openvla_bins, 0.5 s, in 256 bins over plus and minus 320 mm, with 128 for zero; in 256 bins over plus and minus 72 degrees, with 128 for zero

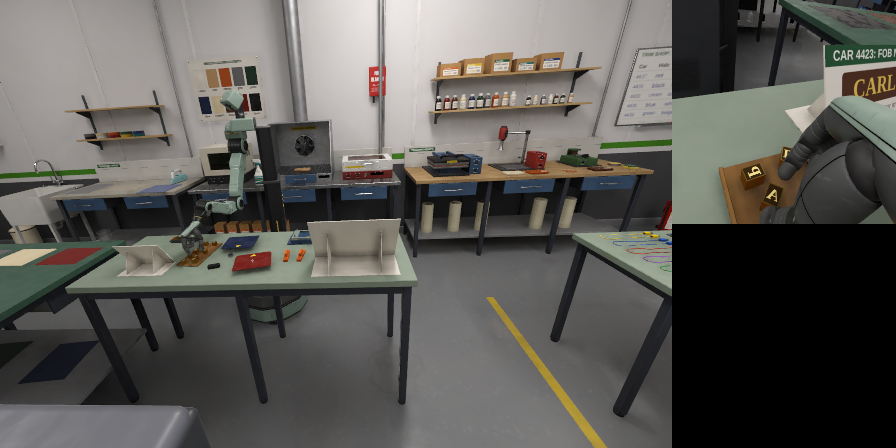R -774 148 1539, 29 95 8, -77 28 -58, 17, tips 20 31 148, 20 82 150, 8 52 89, -13 48 79. Base. Camera 730, -6 -92 -38

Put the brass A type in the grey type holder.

128 136 129 128 128 128 39 128 128 128 128 128 128 128 128 128 128 128 128 128 128 128
